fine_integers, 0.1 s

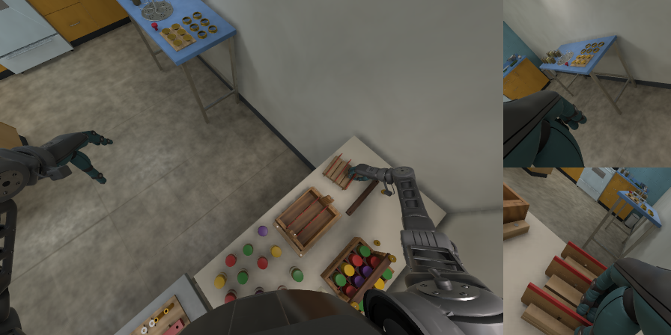R 370 -597 850, 1 1 -100, 78 63 1, 11, tips 15 34 124, 24 60 125, 7 60 125, -10 41 66. L 460 363 1290, 0 0 -100, -100 0 0, 96, tips 15 12 123, 21 -106 124, 4 -106 125, -13 -107 122. Base. Camera 213 -10 1722, 33 -6 -94, -18 -98 0
36997,-59728,84968,13524,28291,147,1150,1486,3363,12409,2353,6008,12533,653,6017,12496,-1016,4067,6555,46048,36322,129028,22212,-22213,3,9600,1511,1201,12308,2107,-10567,12423,401,-10620,12530,-1250,-10690,12154,0,0,0

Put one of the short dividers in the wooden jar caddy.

36987,-59741,84986,13529,28291,142,319,1485,3763,12409,2353,5508,12533,653,5617,12496,-1019,4083,6550,46041,36321,129024,22208,-22211,1,9600,1511,1201,12308,2107,-10567,12423,401,-10620,12530,-1250,-10691,12154,-8,21,1
